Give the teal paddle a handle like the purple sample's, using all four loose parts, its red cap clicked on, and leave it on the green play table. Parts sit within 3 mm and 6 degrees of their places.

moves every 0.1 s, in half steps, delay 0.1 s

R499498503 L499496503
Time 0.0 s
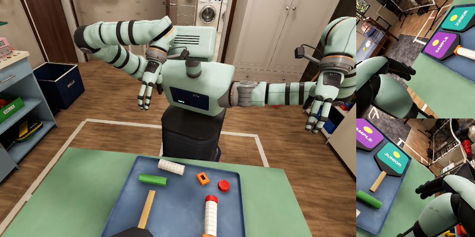C539 R484581374500600500462500407081t513490603i518589604m503590605e424551421 L587570344500600500537500593081t513510603i518411604m503410605e642577393

R500492504 L500490504
R501478506498500501500e503476514 L499478507498500501500e499486498
R500464509e505452527 L500464509e503468505
R501452511e506440528 L502452512e504450512
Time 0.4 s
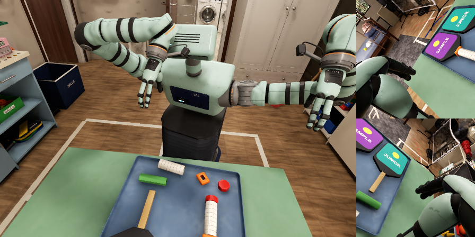C539 R484578374499600500462499407081t513490603i518589604m503590605e424548423 L587567344499600500538501593081t513510603i518411604m503410605e642576392

R500448509e508440528 L501446511e502444508
R499444503497500499500e509442525 L497442504498500501500e498442505
R497448499e509446522 L497446499e499444507
R497456499500500500500e508450519 L498454501e502446512
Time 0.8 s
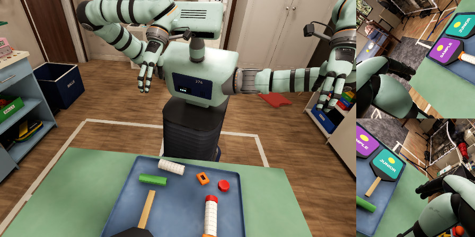C539 R485566375499600498462498407081t513490603i518589604m503590605e426534430 L588555346499600499538502593081t513510603i518411604m503410605e643564395

R499462503e507454514 L497462504e504448516
R499462503e505456513 L499460503e503448514
R499460503e507454514 L499458503e502446512
R496460502e507454514 L497458504e503444514
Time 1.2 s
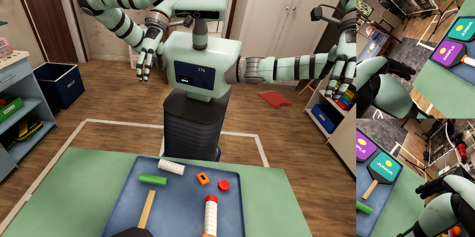C539 R485557375499600499462499407081t513490603i518589604m503590605e428523434 L588546345499600499538501593081t513510603i518411604m503410605e644552398

R496458502e507454512 L498458501499500498500e500444513
R498460501e508456511 L498460501e500444513
R498464501e507458510 L498460501500500500500e500446513
R497464499e507458510 L498462501e499448512
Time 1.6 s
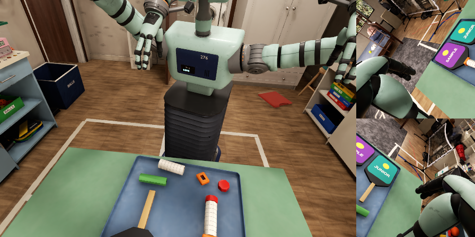C539 R485549375499600499463499407081t513490603i518589604m503590605e430512438 L588538345500600499538501593081t513510603i518411604m503410605e644540402

R497464499502500499500e507458510 L497462499e499448512
R497468499e506460508 L496468500500500500500e500448513
R497478499e506466506 L497476499e503452514
Re502480504 L497490499e501472506
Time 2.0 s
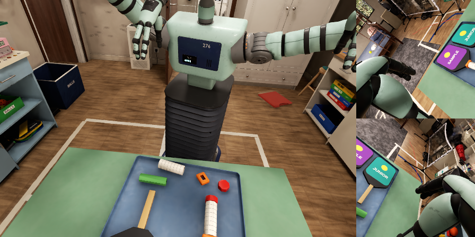C539 R484542374500600500463500407081t513490603i518589604m503590605e432502440 L587531344500600500538500593081t513510603i518411604m503410605e645529405

R496498502 L498498501500500500500
hold
hold
hold
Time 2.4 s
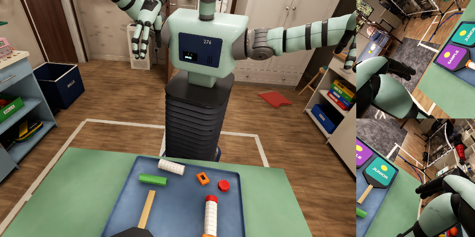C539 R484542374500600500462500407081t513490603i518589604m503590605e432500440 L587531344500600500538500593081t513510603i518411604m503410605e645525406

R501494506
B503495495
B508483483
R489498501501500497500 L489494501 B515470470
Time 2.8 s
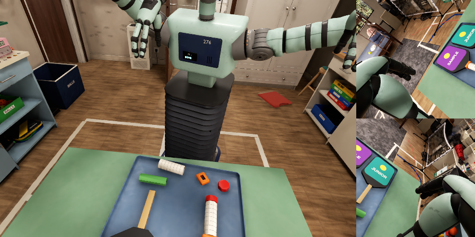C539 R483541375499600500461499408081t513490603i518589604m503590605e431500441 L585531343499600500539501592081t513510603i518411604m503410605e644525405

B520460460
B522453454
B522453454
B521458459
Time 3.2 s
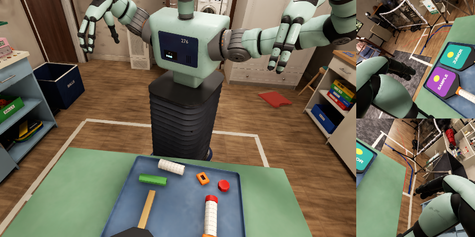C539 R446542381501600500450501413081t513490603i518589604m503590605e408500453 L544531337500600500550500587081t513510603i518411604m503410605e615525392

B516468468
B509481481
hold
hold
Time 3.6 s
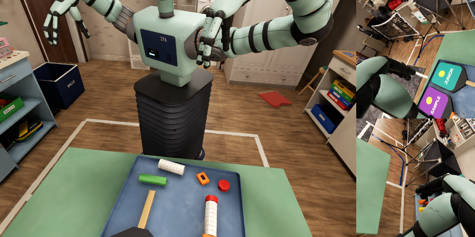C539 R425542389501600500443500418081t513490603i518589604m503590605e391500464 L519530337500600500557500582081t513510603i518411604m503410605e592526384

hold
hold
hold
hold
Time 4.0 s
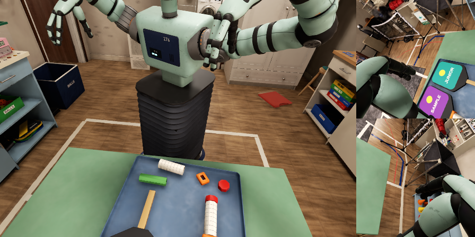C539 R427542388500600500443500418081t513490603i518589604m503590605e391500464 L522531336500600500557500582081t513510603i518411604m503410605e591525384

hold
hold
hold
hold
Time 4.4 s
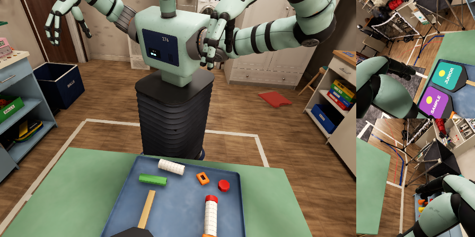C539 R428542388500600500443500418081t513490603i518589604m503590605e391500464 L522531336500600500557500582081t513510603i518411604m503410605e591525384

hold
Li499500500m500510501
Li497500500m500537490
Li496500500m501549470
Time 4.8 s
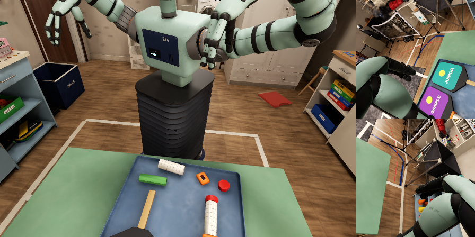C539 R427542388500600500443500418081t513490603i518589604m503590605e391500464 L521531336500600500557500582081t513510603i517411604m503417606e591525384

Li496500500m502537462
Lm501517471
hold
Lm500502494
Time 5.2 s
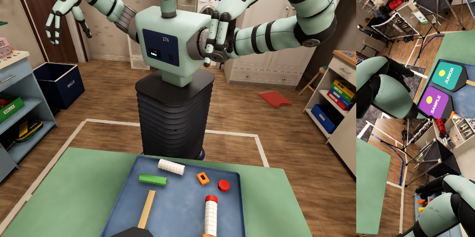C539 R427542388500600500443500418081t513490603i518589604m503590605e391500464 L522531336500600500557500582061t513510603i513412604m505463568e591525384

Lm500500496
hold
L504500500
L514508493
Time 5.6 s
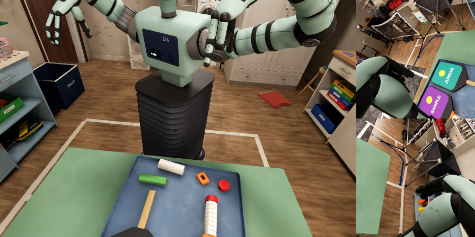C539 R427542388500600500443500418081t513490603i518589604m503590605e391500464 L522531336500600500557500582060t513511603i513412604m505463563e591525384

L525516487500502500500
L533526481501504497500
L536536474502506499500e517528502
L539548471502510499500e518540500
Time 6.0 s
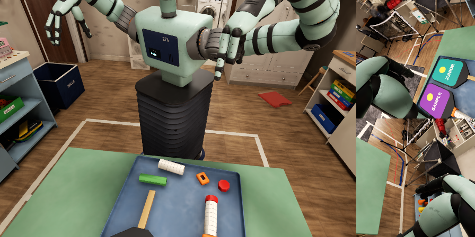C539 R427542388500600500443500418081t513490603i518589604m503590605e391500464 L529537331500600501559499581060t513511603i513412604m505463563e595530385

L538562469503514501500e517548498
L532578467505516502500e516556496
L521592466505520502500e507558487
L503604471505526502500e500564482
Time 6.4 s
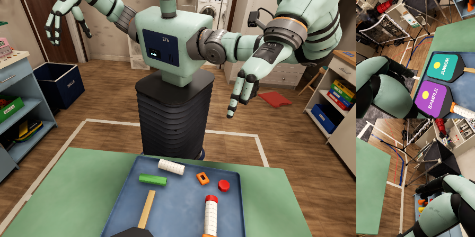C539 R427542388500600500443500418081t513490603i518589604m503590605e391500464 L535552324500600504568497574060t513511603i513412604m505463563e598539385

L482612478505532504500e491572475
Re500502496 L459618483503536505500e481576469
L437616492503540505500e470572464
L416612504500546504500e459566461
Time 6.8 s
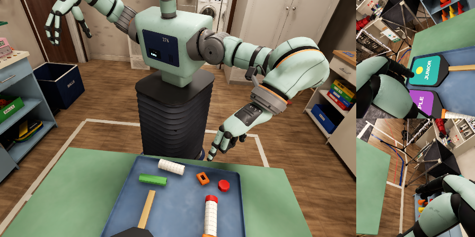C539 R427542388500600500443500418081t513490603i518589604m503590605e391500464 L527582319498600509586497550060t513511603i513412604m505463563e594558378

L403604513497548504500e447560456
L395590524496548505500e445552459
L394578531496548505500e441542461
L401564534493544504500e440532464
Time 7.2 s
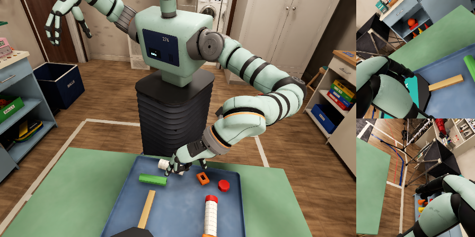C539 R427542388500600500443500418081t513490603i518589604m503590605e391500464 L504603323500600507599499515060t513511603i513412604m505463563e582569368

L412550535490540503500e446524470
L427538534492534502500e453516475
L445528529494526501500e460510480
L462516522494518501500e470508486
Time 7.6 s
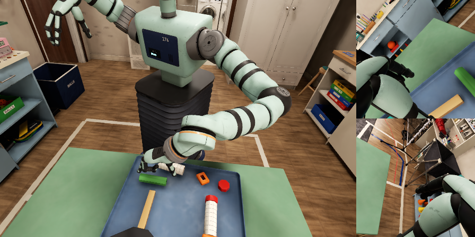C539 R427542388500600500443500418081t513490603i518589604m503590605e391500464 L488613329500600502599500488060t513511603i513412604m505463563e572572363

L479506516496512500500e482504491
L493502508
hold
L501496502
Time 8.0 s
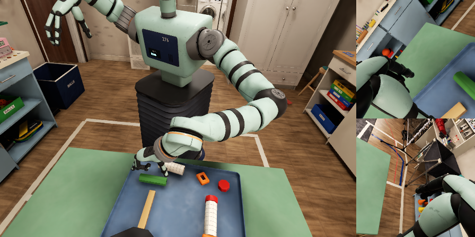C539 R427542388500600500443500418081t513490603i518589604m503590605e391500464 L485615331500600500599500483060t513511603i513412604m505463563e570573362

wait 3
L500494504
L498492505
hold
hold
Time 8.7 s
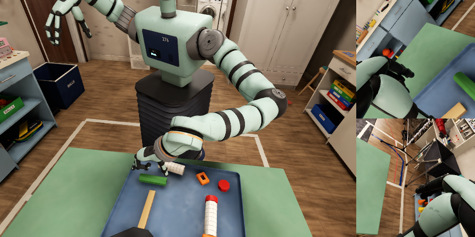C539 R427542388500600500443500418081t513490603i518589604m503590605e391500464 L485614331500600500599500483060t513511603i513412604m505463563e570572362

L499508503t500498501i500502501
L499522503t500493501i500507501
L501544502t500488501i500512501
L502562504t500488501i500512500
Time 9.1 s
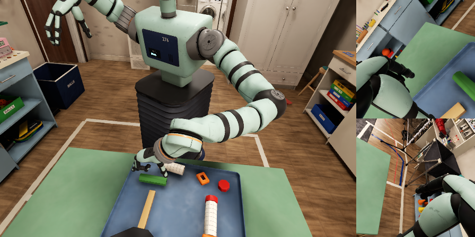C539 R427542388500600500443500418081t513490603i518589604m503590605e391500464 L485617331500600500599500483057t513509604i513415605m505463563e570574362

L500572504i500511500
L499568503t500494499i500511500
L501550502t500497498i500510500
L501530502t500493499i500504500
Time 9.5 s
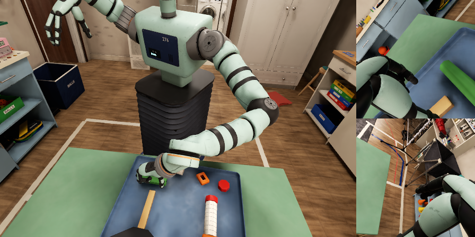C539 R427542388500600500443500418081t513490603i518589604m503590605e391500464 L485634331500600500599500483035t513495605i513433606m505463563e568584365

L499510503t500490500i500503500
L499500503t500498500i500505499m500500499
Lt500489499i501516497m500500498
Lt500497500i500501500m501500500
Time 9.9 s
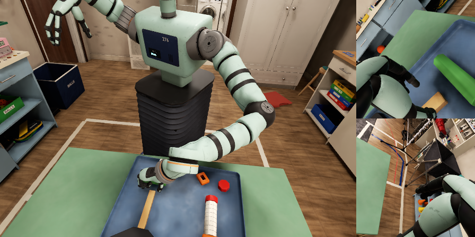C539 R427542388500600500443500418081t513490603i518589604m503590605e391500464 L485637331500600500599500483025t513488605i513437605m505463563e567585365

Lt500497499i500499500
L501502502t500501500i499493501m500500501
L501508502
L499516503
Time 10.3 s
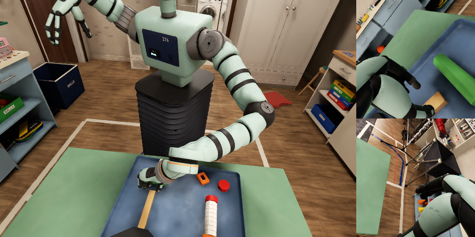C539 R427542388500600500443500418081t513490603i518589604m503590605e391500464 L485637331500600500599500483020t513484604i513440605m506463562e567585365

L500524504
L500526504t500499500i500499500
L501522502
L501516502
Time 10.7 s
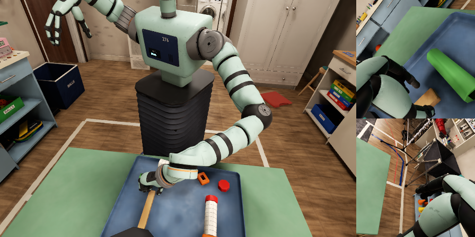C539 R427542388500600500443500418081t513490603i518589604m503590605e391500464 L485643331500600500599500483021t513485604i513438605m505463562e566588366

L499512503
L499506503
L499502503
hold
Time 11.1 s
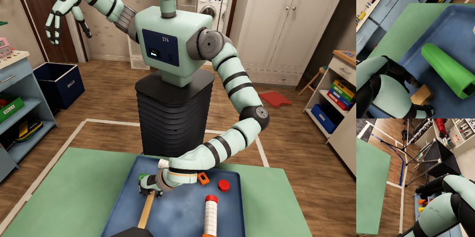C539 R427542388500600500443500418081t513490603i518589604m503590605e391500464 L485647331500600500599500483021t513484604i513437605m505463562e565590367

hold
hold
Rt500505501i500495501m500494500 Lt500496500i500504500
Rt500511501i500489501m500489500
Rt500508501i500494501m500488500 Lt500496500i500505500
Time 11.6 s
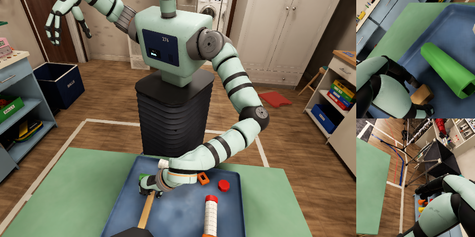C539 R427542388500600500443500418076t513495604i518583606m503584605e391500464 L485647331500600500599500483017t513481604i513440605m505463562e565590367

Rt500505500i500496500m500495500 Lt500497500i500505500
Rt500501500i500501500m500501500 Lt500497500i500505500
Rt500505500i500496500m500499500 Lt500497500i500505500
Rt500502500i500499500m500498500 Lt499497500i500505500
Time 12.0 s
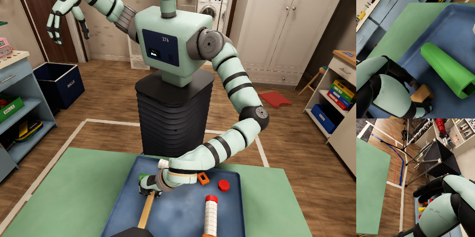C539 R427542388500600500443500418067t513500605i518580606m503579605e391500464 L485647331500600500599500483011t513478604i513445605m505463562e565590367

Rt500503500m500499500 Lt499496500i500505500
Rt500509500i500495500m500496500 Lt499500500i500501500
Rt500501500i500501500m500499500 Lt501494499i501507498m500500499
Rt500498500i500499500 Lt501488496i502513495m500500497
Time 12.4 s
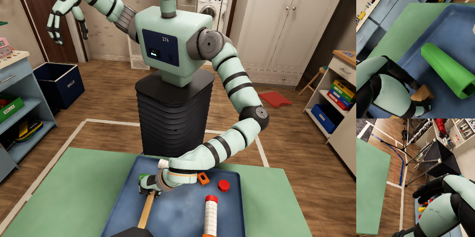C539 R427542388500600500443500418059t513506605i518577606m503576605e391500464 L485647331500600500599500483008t513477604i513448605m505463562e565590367

Lt502484495i503515494
Lm500500497
L499492503t501484495i502515495m500500497
L499486503t501484495
L501478502m500500497
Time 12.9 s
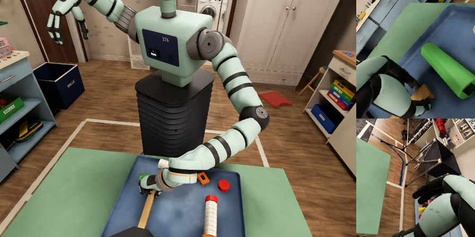C539 R427542388500600500443500418062t513502605i518577606m503576605e391500464 L485646331500600500599500483007t513476604i513449605m505463558e565590367

L501466502
L499450503
L499436503m500500498
L499422503
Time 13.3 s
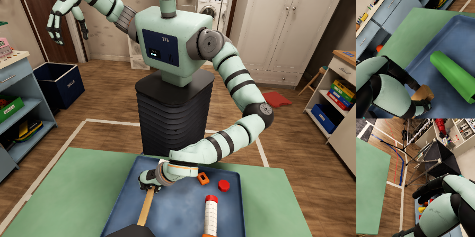C539 R427542388500600500443500418062t513502605i518577606m503576605e391500464 L485638331500600500599500483007t513476604i513449605m505463556e567586366

L501414502
L501408502m500499498
L499406503
L499404503
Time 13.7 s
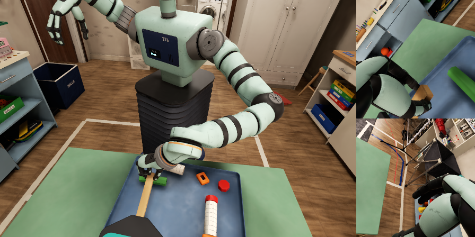C539 R427542388500600500443500418062t513502605i518577606m503576605e391500464 L485617331500600500599500483008t513476604i513449605m505462553e570574362

L499402503
L499400503
L499400503
L499402503
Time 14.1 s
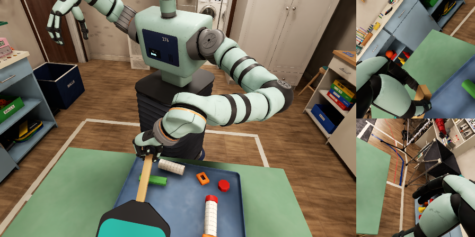C539 R427542388500600500443500418062t513502605i518577606m503576605e391500464 L485598331500600500599500483008t513476604i513449605m505462553e570565361

L499404498
L499404494
L496412480
L493426461
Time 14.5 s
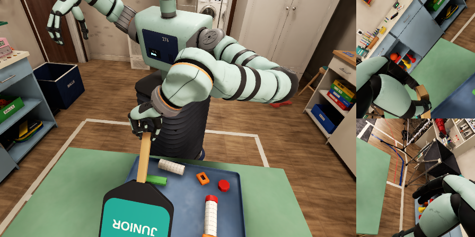C539 R427542388500600500443500418062t513502605i518577606m503576605e391500464 L485577329500600500599500483008t513476604i513449605m505462553e568555359

L488440443
L487454428
R496500502499500498500 L488468425
R496506500497500495500 L489476431
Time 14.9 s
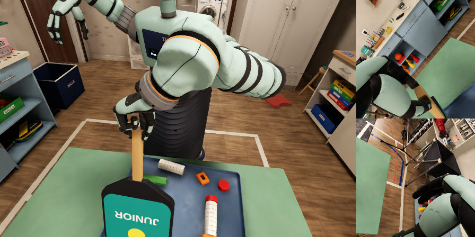C539 R427542388501600500443500418062t513502605i518577606m503576605e390500464 L482565313500600501599500483008t513476604i513449605m505462553e552549353

R490516498493500490500 L491484448497498499500
R483526493487500484500 L492490468
R478536489483500477500 L493486486
R474546484482502474500 L496474500497500499500
